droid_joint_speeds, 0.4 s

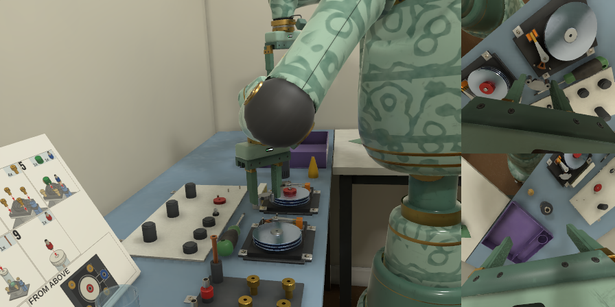R joints 104 28 -101 103 -111 97 -127, 434 -88 295, -1 3 -100, 15 99 2, 110. L joints 7 53 -39 129 77 -111 69, 268 264 68, 0 0 -100, 33 94 0, 48. Torso joints 419. Base. Camera -216 918 380, 64 -73 -25, -76 -64 -7

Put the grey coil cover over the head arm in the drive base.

[0.00, 0.00, 0.00, 0.00, 0.00, 0.00, 0.00, 0.00, -0.20, 0.09, 0.03, 0.00, -0.21, 0.26, -0.14, 0.65, 0.000, 0.000, 0.000, 0.000]
